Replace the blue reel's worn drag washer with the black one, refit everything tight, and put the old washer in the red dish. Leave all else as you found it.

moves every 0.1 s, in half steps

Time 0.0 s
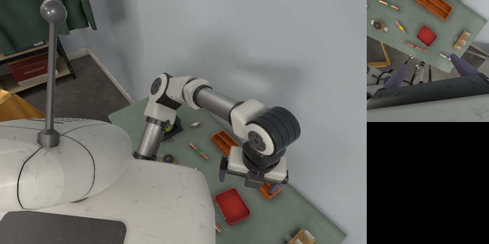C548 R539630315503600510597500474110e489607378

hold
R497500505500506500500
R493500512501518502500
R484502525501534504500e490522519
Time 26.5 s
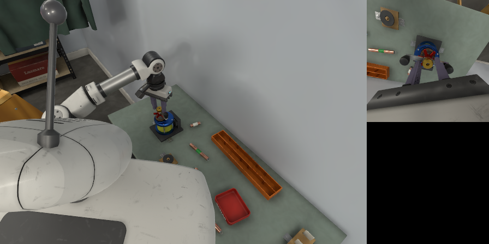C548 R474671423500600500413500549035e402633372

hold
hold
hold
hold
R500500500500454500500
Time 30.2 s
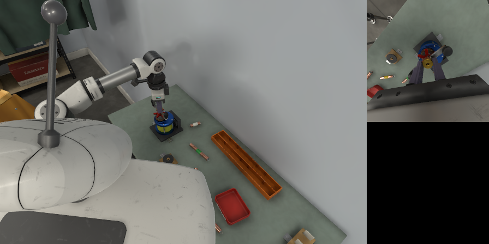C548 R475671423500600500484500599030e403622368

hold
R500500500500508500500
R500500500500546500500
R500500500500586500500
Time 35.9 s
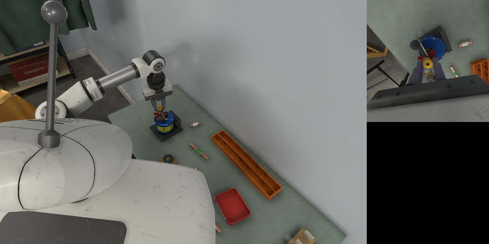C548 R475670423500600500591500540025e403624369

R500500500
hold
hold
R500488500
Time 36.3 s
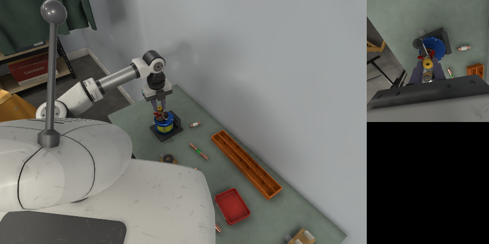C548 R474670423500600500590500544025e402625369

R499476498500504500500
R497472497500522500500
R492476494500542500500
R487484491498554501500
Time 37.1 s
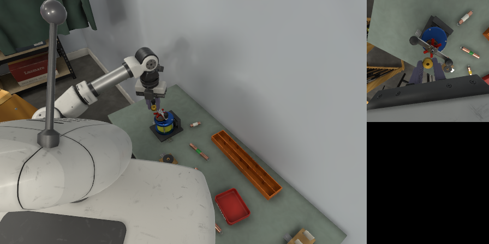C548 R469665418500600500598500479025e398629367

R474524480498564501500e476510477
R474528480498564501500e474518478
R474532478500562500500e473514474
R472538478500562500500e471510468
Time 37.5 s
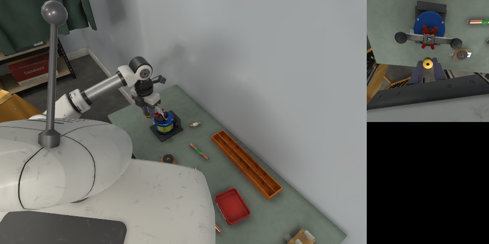C548 R463672414500600500578500437025e392632362

R472542478500562500500
R474548480500564500500
R475552482500564500500e476518471
R477556481498562501500e475514469
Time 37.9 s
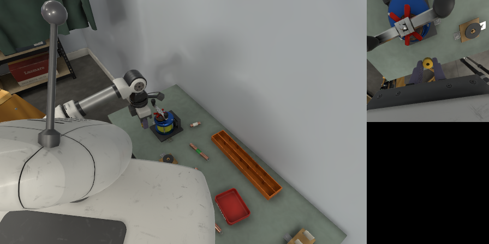C548 R457682410500600500541500409025e386637356

R476558479499562502500e477530477
R479566483500564500500
R480570487500562500500
R487566489500556500500
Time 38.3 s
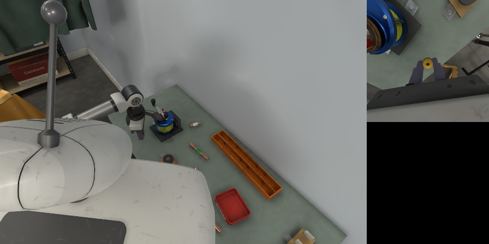C548 R453697406500600500497500400025e382646351

R490560492500546500500
R495548495500528500500
R498534499
R500518500500502500500
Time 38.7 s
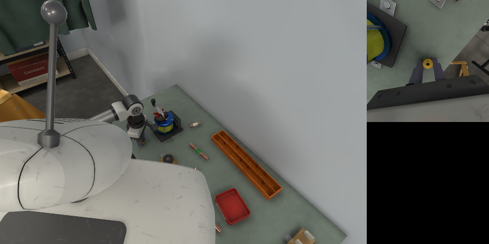C548 R452706405500600500479500402025e380653350

R500506500
R500502500
hold
hold
R500500500
hold
hold
hold
R500500500500500500510
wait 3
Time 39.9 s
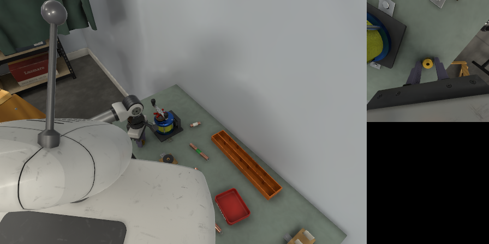C548 R452706405500600500479500402035e380653350

hold
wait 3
R500486500
R500468500501496502500
R503448503505478503500
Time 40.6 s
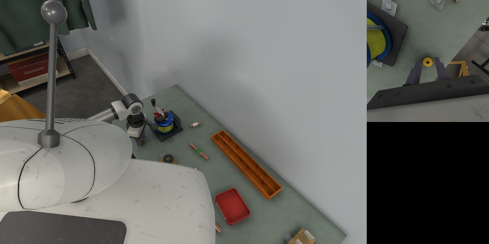C548 R452703405500600500480500402035e380651350

R508434508509458504500
R513426509514446505500
R516424512514440507513
R518428514516438504500
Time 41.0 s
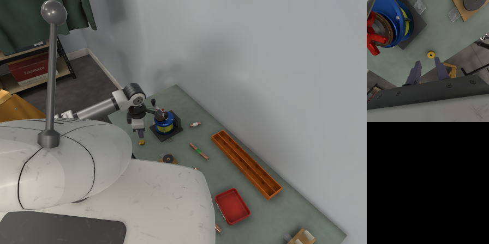C548 R455688407495600508516508402035e383639352

R521432517517438502500
R525436516518438499500
R525440516520438499500
R525444518520438497500
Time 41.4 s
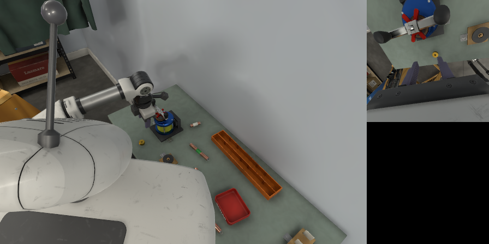C548 R459674411488598517558521421048e389626354

R525448518522440496500e532454512
R527452518521440494500e529480525
R528458520523440494500e529482525
R526464520525440492500e530474519
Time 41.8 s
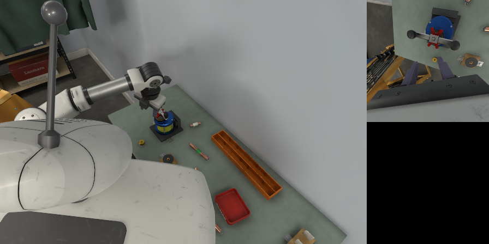C548 R465663415482595525587528458048e396619358

R525466518527442491500e527488526
R525472516526442489500e527492526
R525480516526442489500e529480515
R522486515528444487500e526490520
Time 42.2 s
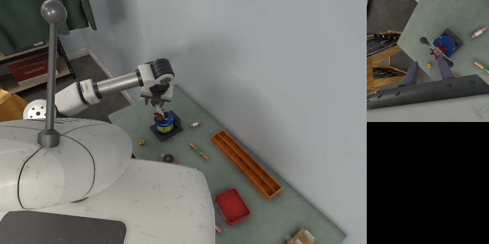C548 R470657418476591534597525504048e402615362

R521494515529444486500e522506527
R516508514531446484500e518504520
R514518513529448484500e518496512
R510522508525458485500
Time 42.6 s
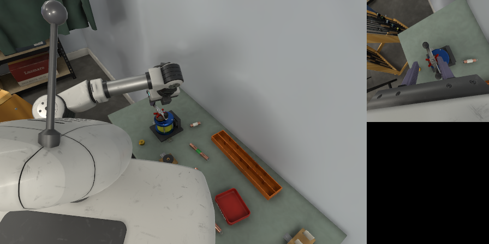C548 R474658422470586542589509546048e407615367

R505524505518470489500
R502518501511484495500
R502514499
R500506500500500500500
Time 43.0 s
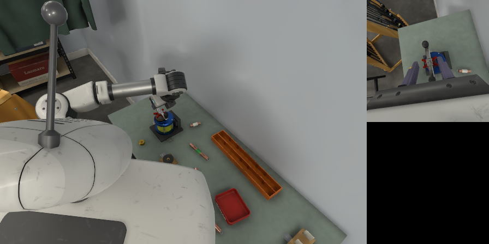C548 R475662422467583545581500558048e408615368

R500502500
hold
hold
hold
R494526510500502500485
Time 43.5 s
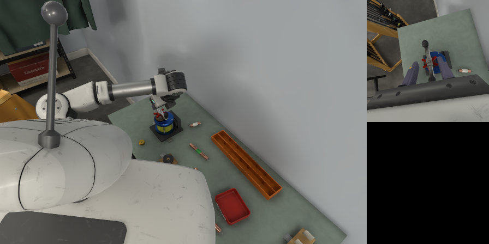C548 R475663422468583545581500558048e408615368

R489548515
R491548513
R497534505
R500518500
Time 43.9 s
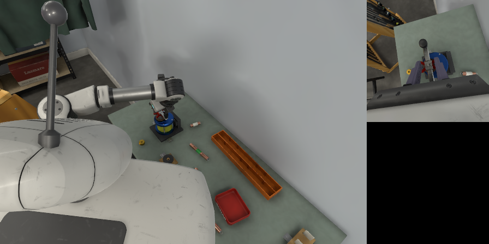C548 R474672424468583545582500558033e406619369

hold
hold
R500500500500500500467
hold
hold
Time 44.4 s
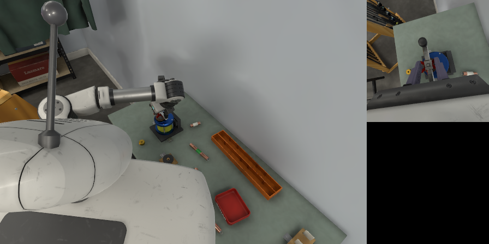C548 R474673424468583545582500557031e406619369

hold
hold
hold
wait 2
R500474500
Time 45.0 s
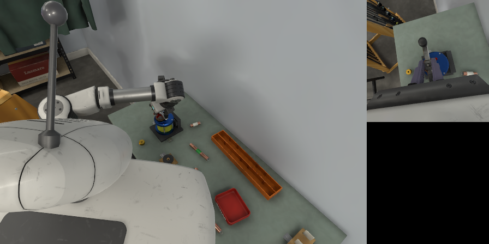C548 R474673424468583545582500557018e406619369

R498450501499502498500
R489444507493520498500
R480458518489540499500
R466490529487552497500
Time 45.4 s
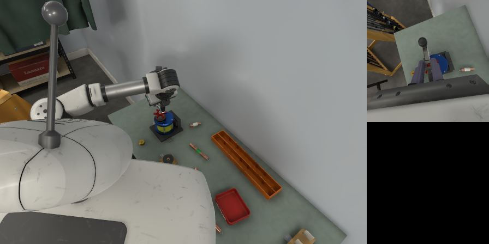C548 R471662426476586546589502545018e402619365

R455522534489558497500
R448550538493560496500
R447570541497560497500
R448584540499560496500
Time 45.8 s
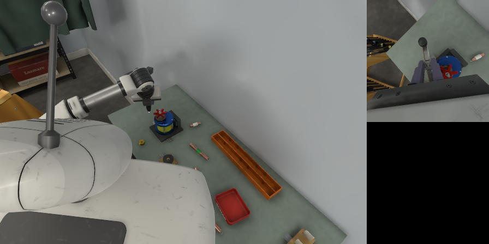C548 R461672434498589546600500503018e388636357

R450590540503560497500
R452594537508558498500
R455594532510556497500
R463586526512552497500
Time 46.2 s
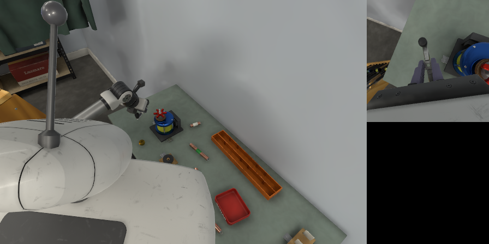C548 R451692442521586546592498461018e379657348

R473574522512544497500
R485554512508528498500
R495536503504514501500
R500520500
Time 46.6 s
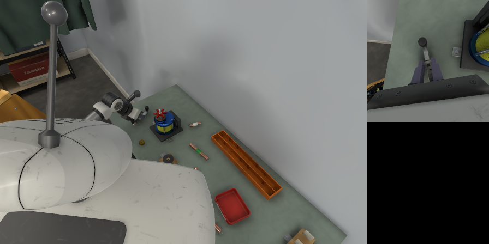C548 R447704445532583545581500441018e378669344

R500508500
hold
hold
R500500500500500500515
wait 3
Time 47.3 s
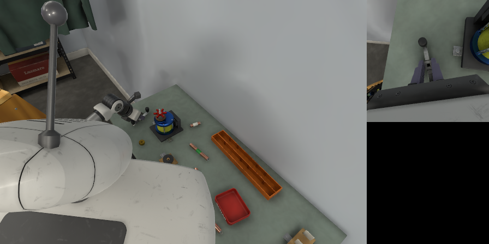C548 R447705445532583545581500441024e378670344

hold
hold
hold
hold
R500488500
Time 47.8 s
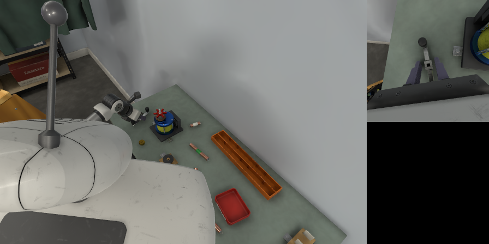C548 R447705445532583545581500441033e378670344

R499474498501502502500
R505466495501518512500
R510464491504534524500
R515458488506546530500e508458523
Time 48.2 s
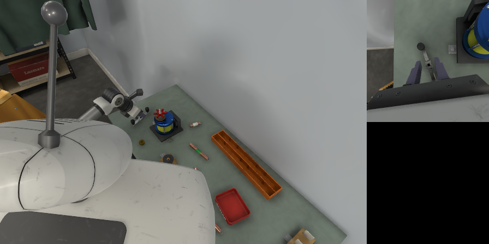C548 R449698444530586542569511429033e378664346

R519452485504552532535e511456528
R522450482504554532500
R526448481504554530500
R526448481504554530500
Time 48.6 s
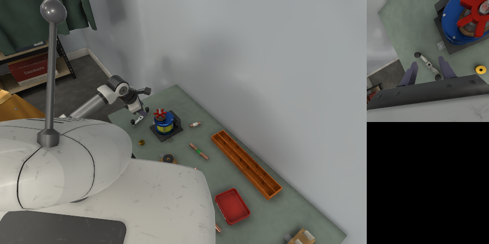C548 R454687440525591534532525409060e381654352

R528448480501556529500
R527450478501556527500
R527450478500556525500
R529454478498558525500
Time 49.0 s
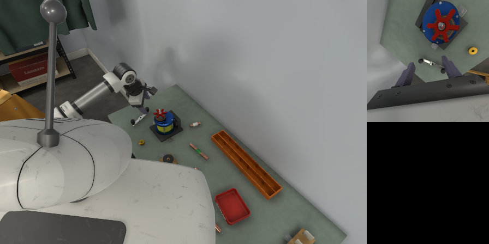C548 R459676435519595525486528405068e386644357

R531456477498558523500
R529458478497558521500
R527462476497558521500
R527468478495560520500
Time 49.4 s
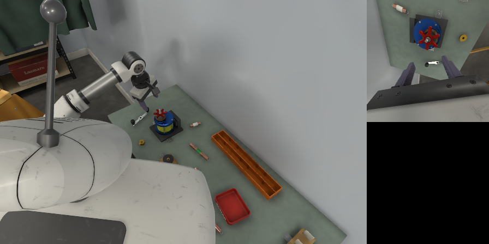C548 R466667430512598517443521420068e392636363

R527472478494560518500
R526480479494560516500
R526486479494560516500
R524496481491560515500e527474516
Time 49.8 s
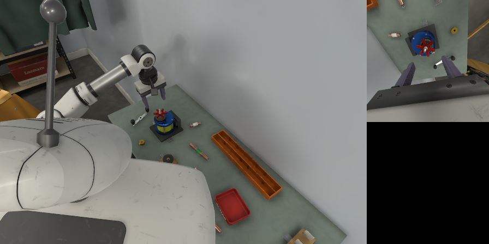C548 R471663426506599508412509453068e398633369

R521506484491560513500e524476512
R515520488490556511500e519498518
R512532489490550509500
R507546494493530506500
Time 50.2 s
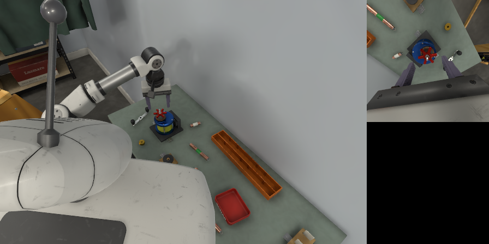C548 R474668423500600500401500489068e402632372

R501550498498512501500
R500544500
R500532500
hold
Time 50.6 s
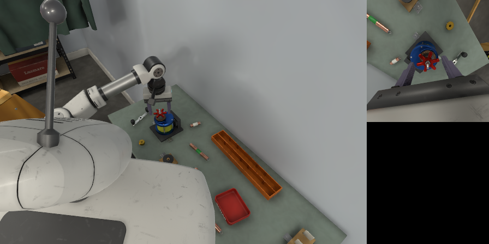C548 R475676423500600500400500492068e401637373

R500504500
hold
hold
R500500500500500500476
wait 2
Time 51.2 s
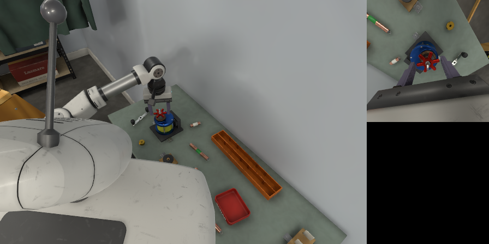C548 R475677423500600500400500492058e401637373

hold
hold
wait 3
R498500501500454500500
R498500501500410500500
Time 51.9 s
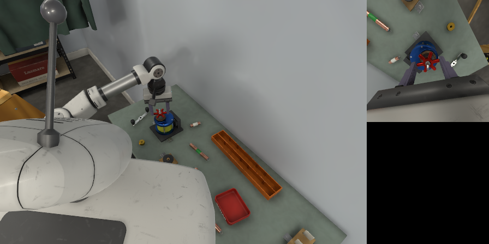C548 R475677423500600500402500480057e401636373

R498500501500394500500
R498500499500392500500
R498500499500392500500
R498500499500392500500
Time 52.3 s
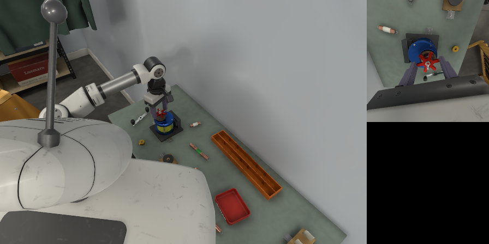C548 R474676423500600500446500416057e401629370

R499500498500392500500
R499500498502392499500e500490494
R499500498502392499500
R498500499502392499500e495504497
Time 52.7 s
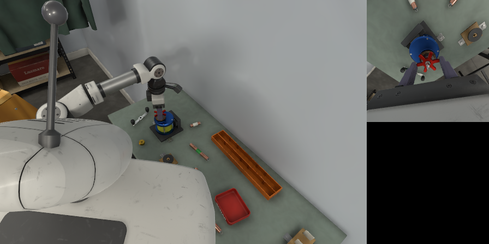C548 R474676423500600500522500402057e402625369

R499500498502392499500e498500499
R499500498502392499500e498502499
R499500496502392499500e498500499
R499500496500392500500e499496498
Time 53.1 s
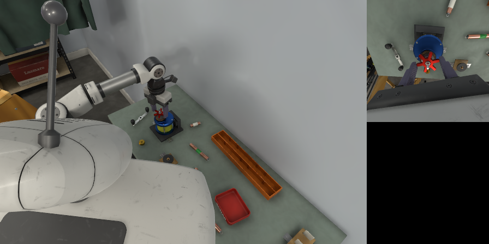C548 R474676423501600500585500448057e401626369

R499500496500392500500e501502502
R499500498500392500500
R501500498500392500500e501504502
R501500498500390500500e501502502
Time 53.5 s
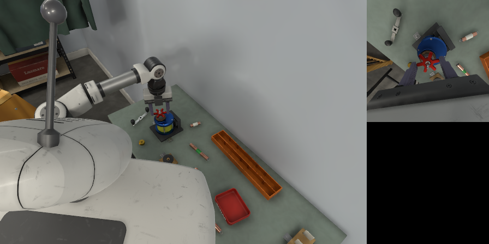C548 R474676423500600501597500524057e402625369

R501500498500392500500e501504502
R501500498499392498500e500502500
R501500498499392498500e499498498
R501500498499392498500e499504502
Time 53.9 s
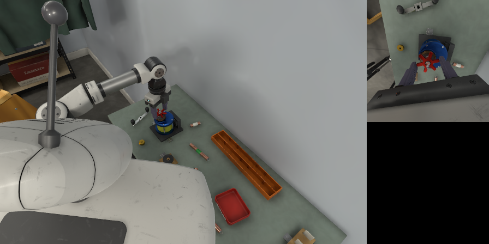C548 R475676423499600500550500587057e402625369

R501500498501392498500
R502500499501400498500e502482491
R502500499502436499500
R502500499502476499500
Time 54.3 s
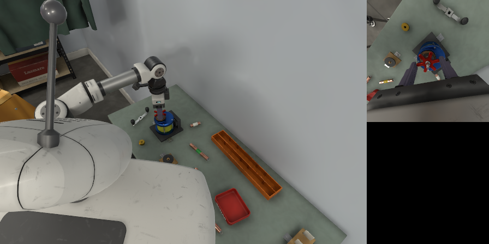C548 R475676423500600499486501599057e403623368

hold
hold
R501500498502500499511
hold
hold
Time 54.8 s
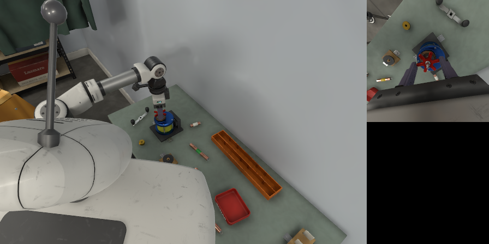C548 R475676423500600499483501599057e403622368

hold
R500500500
R501500502500502500500
R501500502500526500500
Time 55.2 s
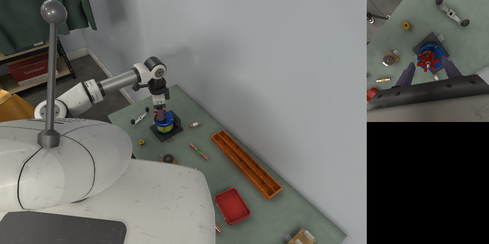C548 R475676423500600500484500599068e403622368

R500500500500566500500
R498500501500596500500
R498500501500606500500
R498500501501608502500e495538514
